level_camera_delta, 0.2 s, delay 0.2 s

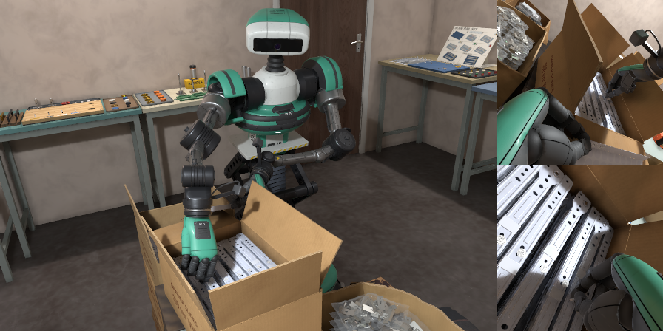R -146 587 754, -32 94 14, 33 25 -91, 0, tips 18 58 116, 21 65 126, 6 43 74, -10 41 65, -22 40 59. L -71 560 1016, -80 21 -56, -59 -11 80, 0, tips 15 -44 124, 17 -53 126, 7 -45 63, -10 -43 56, -22 -42 51. Base. Camera 1483, -2 40 92, 100 5 0

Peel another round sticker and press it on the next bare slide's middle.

R502507489491500497500t501503498i499494499m500500500r500500500l500500500 L500500500500500500500t504475488i505526487r500501501l501500501 B500500500
